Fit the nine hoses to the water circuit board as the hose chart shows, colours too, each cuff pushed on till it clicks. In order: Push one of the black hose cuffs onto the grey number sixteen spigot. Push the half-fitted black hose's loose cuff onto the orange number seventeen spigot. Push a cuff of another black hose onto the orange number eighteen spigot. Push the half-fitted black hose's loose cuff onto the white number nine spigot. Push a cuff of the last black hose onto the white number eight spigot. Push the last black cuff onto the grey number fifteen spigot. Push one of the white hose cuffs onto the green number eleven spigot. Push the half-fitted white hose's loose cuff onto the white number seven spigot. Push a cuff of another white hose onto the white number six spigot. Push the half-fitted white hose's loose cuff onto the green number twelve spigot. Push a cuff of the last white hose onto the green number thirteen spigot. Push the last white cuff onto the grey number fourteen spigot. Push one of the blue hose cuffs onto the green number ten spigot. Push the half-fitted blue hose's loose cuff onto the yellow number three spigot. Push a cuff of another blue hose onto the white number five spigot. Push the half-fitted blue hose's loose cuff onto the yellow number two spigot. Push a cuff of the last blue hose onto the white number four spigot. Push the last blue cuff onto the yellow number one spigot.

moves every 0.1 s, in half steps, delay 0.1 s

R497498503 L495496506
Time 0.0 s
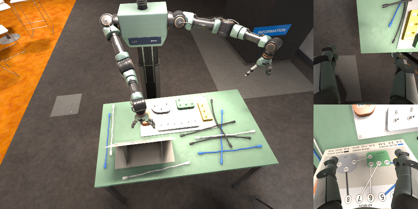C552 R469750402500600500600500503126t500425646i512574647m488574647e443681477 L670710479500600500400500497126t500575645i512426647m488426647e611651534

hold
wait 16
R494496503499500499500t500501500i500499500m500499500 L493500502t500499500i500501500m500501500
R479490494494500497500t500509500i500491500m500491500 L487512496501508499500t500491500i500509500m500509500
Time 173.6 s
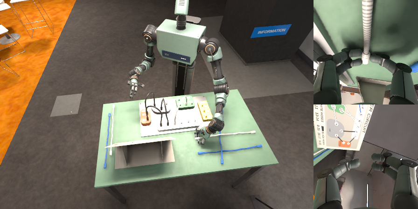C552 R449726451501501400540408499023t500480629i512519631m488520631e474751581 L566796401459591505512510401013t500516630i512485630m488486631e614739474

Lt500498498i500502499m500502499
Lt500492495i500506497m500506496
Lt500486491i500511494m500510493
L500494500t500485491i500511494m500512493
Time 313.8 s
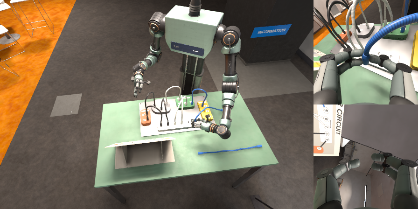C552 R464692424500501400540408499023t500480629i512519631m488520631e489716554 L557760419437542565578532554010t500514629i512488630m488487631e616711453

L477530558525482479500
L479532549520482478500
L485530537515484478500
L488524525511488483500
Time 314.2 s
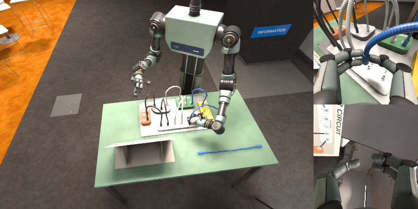C552 R464692424500501400540408499023t500480629i512519631m488520631e489716554 L552766430435541564573510567010t500514629i512488630m488487631e615715462

L495518514507490487500
L498510509
hold
hold
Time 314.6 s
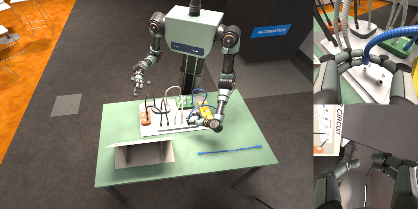C552 R464692424500501400540408499023t500480629i512519631m488520631e489716554 L551769433435543562570502572010t500514629i512488630m488487631e615716466

L501498501
hold
hold
hold
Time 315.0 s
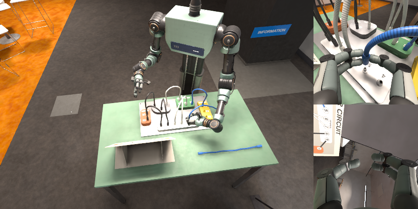C552 R464692424500501400540408499023t500480629i512519631m488520631e489716554 L551770433435543562570502572010t500514629i512488630m488487631e615716466

hold
hold
hold
hold
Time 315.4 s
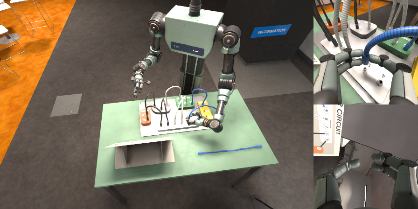C552 R464692424500501400540408499023t500480629i512519631m488520631e489716554 L551769433435543562570502572010t500514629i512488630m488487631e615716466

hold
hold
L501514501
L501528501500498497500
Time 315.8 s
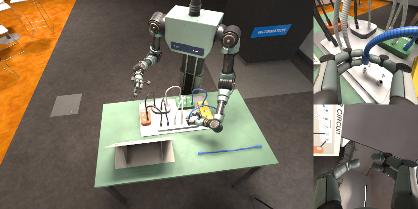C552 R464692424500501400540408499023t500480629i512519631m488520631e489716554 L551770433435543562570502572010t500514629i512488630m488487631e615716466

L501532501
L501526501
L500522500
L500516500
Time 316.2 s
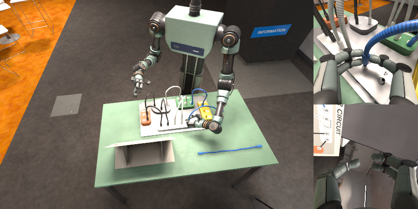C552 R464692424500501400540408499023t500480629i512519631m488520631e489716554 L551776432435544562569501572010t500514629i512488630m488487631e613716464

L501514501
L501512501
L500512503
L499514501
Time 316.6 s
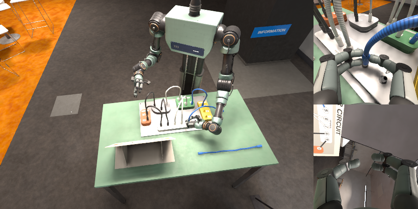C552 R464692424500501400540408499023t500480629i512519631m488520631e489716554 L551779432435544562569501572010t500514629i512488630m488487631e611715463

L500518503
L500522503
L500522503
L500526503
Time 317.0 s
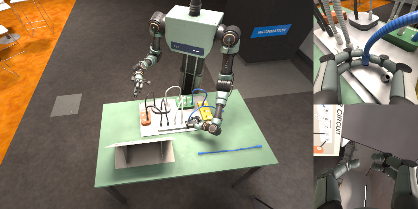C552 R464692424500501400540408499023t500480629i512519631m488520631e489716554 L551782432435544562569502572010t500515629i512488630m488487630e610715461

L500520503
hold
L500510503
L502502504
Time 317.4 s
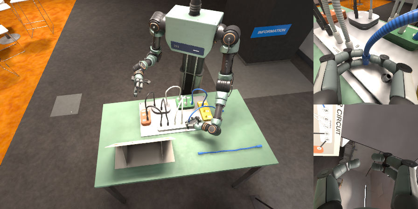C552 R464692425500501400540408499023t500480629i512519631m488520631e489716553 L551783432435544562569502572010t500515628i512488630m488487630e609714459

L500498503
L500494503
hold
hold
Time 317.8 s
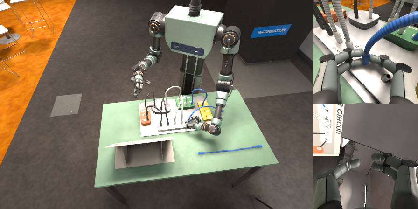C552 R464692424500501400540408499023t500480629i512519631m488520631e489717553 L551782432435545562569501572010t500515629i512488630m488487630e610715461

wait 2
Lt500487492i500511494m500512494
Lt500494496i500504497m500505497
Lt500503500i500496500m500497499
Lt500506501i500493500m500494500
Lt500506501i500492500m500493500
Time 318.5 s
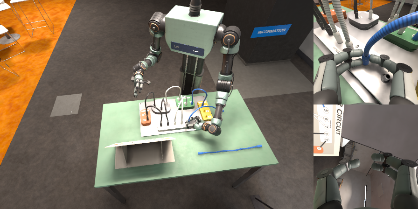C552 R464692424500501400540408499023t500480629i512519631m488520631e489716554 L551782432435544562569501572013t500516629i512486630m488486630e610715461

L500498503t500505502i500495501
Lt500502500m500498500
hold
Lt500499499
hold
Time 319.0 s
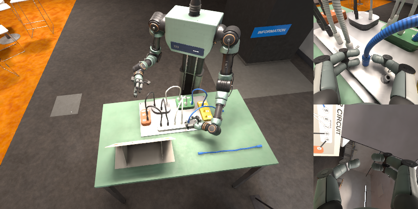C552 R464692424500501400540408499023t500480629i512519631m488520631e489716554 L551782432435544562569501572024t500521629i512480631m488480630e610715461

L506496497
L515492489
L527488479
L540484469
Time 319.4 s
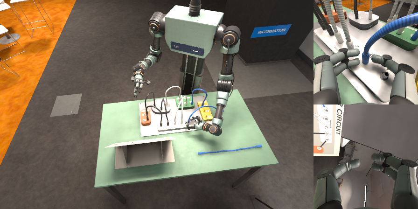C552 R464692424500501400540408499023t500480629i512519631m488520631e489716554 L552781431435544562569501572023t500521629i512480631m488480630e610715461

L560482468499498499500
L584482477495494493500
L603488492492488488500
L608496504491486483500
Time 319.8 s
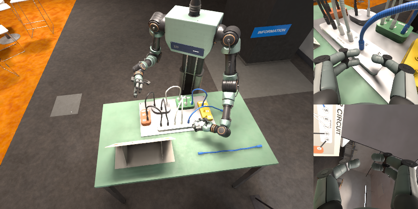C552 R464692424501501400540408499023t500480629i512519631m488520631e489716554 L566778425435548559567500574023t500520629i512480631m488480630e618713458

L608502516492484479500
L604508520493484475500
L602512526496482469500
L593512529497480468500
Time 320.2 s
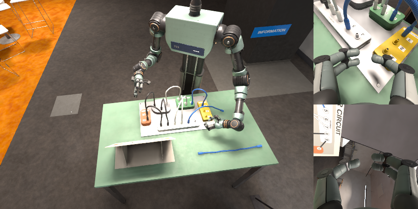C552 R464692424501501400540408499023t500480629i512519631m488520631e489716554 L588780427438561549558495581023t500520629i512480631m488480630e638709467

L583512533499480469500
L575514539500482467500
L564512546503482467500
L554510550504480469500
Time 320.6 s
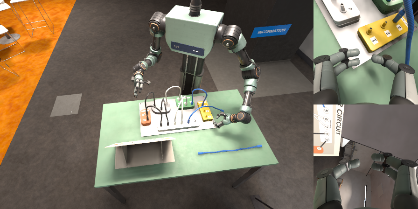C552 R464692424501501400540408499023t500480629i512519631m488520631e489716553 L605783433448575540544483588023t500520629i512480631m488480630e654700475

L550508555506478470500
L545506558507478469500
L539502561507480469500
L535498565506480470500
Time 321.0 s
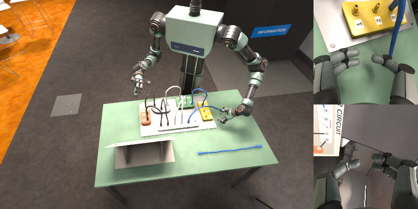C552 R464692424501501400540408499023t500480629i512519631m488520631e489716553 L616785444459584537525471593023t500520629i512480631m488480630e664691482

L535494565506480473500
L532492562505480474500
L526490551503484479500
L521490542502488483500
